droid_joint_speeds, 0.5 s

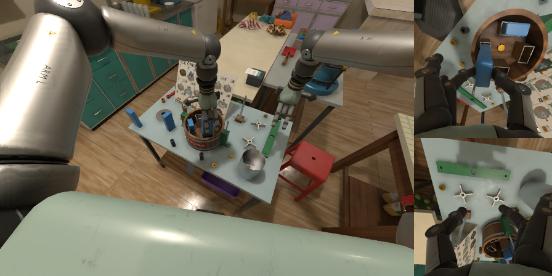R joints 110 26 -129 70 -67 27 -36, 655 -270 244, 1 0 -100, -98 19 -1, 60, tips 0 -40 145, 23 101 131, 0 38 146, -23 101 131. L joints 111 14 -119 86 -67 24 6, 569 72 244, -4 -2 -100, 91 41 -4, 21, tips 0 22 144, 23 -78 145, 0 -18 146, -23 -78 145. Torso joints 761. Base. Camera 127 9 735, 55 8 -83, 14 -99 0

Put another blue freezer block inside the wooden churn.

[0.00, 0.00, 0.00, 0.00, 0.00, 0.00, 0.00, 0.52, 0.000, 0.000, 0.000, 0.000, 0.000, 0.000, 0.000, 0.000, 0.000, 0.000, 0.000, 0.000, -0.04, -0.02, -0.01, 0.00, 0.02, -0.05, 0.02, 0.95, 0.000, 0.000, 0.000, 0.000, 0.000, 0.000, 0.000, 0.000, 0.000, 0.000, 0.000, 0.000, 0.000, 0.000, 0.000, 0.000]
